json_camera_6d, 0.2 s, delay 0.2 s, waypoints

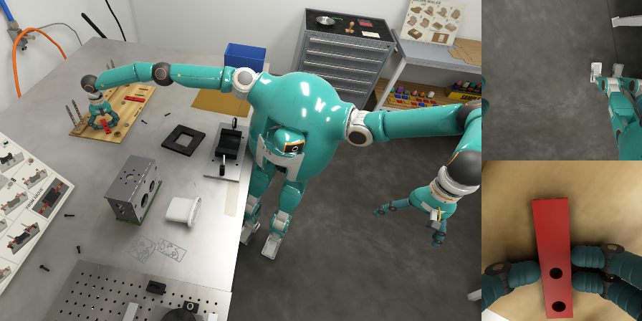R -627 -157 1271, -9 66 75, 84 -35 41, 22, tips 0 -25 129, 12 14 130, -12 15 130. L 437 170 713, -8 66 74, -87 -41 28, 126, tips 0 75 145, 12 -74 147, -12 -74 147. Base. Camera 1804, 8 -66 -75
{"right": {"position": [-0.627, -0.157, 1.271], "rotation": [-0.535, -0.667, 0.519, 0.840, -0.354, 0.411], "gripper": 0.022, "thumb": [0.000, -0.025, 0.129], "index": [0.012, 0.014, 0.130], "middle": [-0.012, 0.015, 0.130]}, "left": {"position": [0.437, 0.170, 0.713], "rotation": [-0.492, 0.625, -0.607, -0.868, -0.412, 0.279], "gripper": 0.126, "thumb": [0.000, 0.075, 0.145], "index": [0.012, -0.074, 0.147], "middle": [-0.012, -0.074, 0.147]}, "base": [0.000, 0.000, 0.000]}

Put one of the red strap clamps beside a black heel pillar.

{"right": {"position": [-0.628, -0.154, 1.273], "rotation": [-0.545, -0.657, 0.520, 0.834, -0.362, 0.416], "gripper": 0.006, "thumb": [0.000, -0.018, 0.128], "index": [0.012, 0.013, 0.130], "middle": [-0.012, 0.013, 0.129]}, "left": {"position": [0.437, 0.170, 0.713], "rotation": [-0.492, 0.628, -0.603, -0.867, -0.415, 0.276], "gripper": 0.126, "thumb": [0.000, 0.075, 0.145], "index": [0.012, -0.074, 0.147], "middle": [-0.012, -0.074, 0.147]}, "base": [0.000, 0.000, -0.001]}
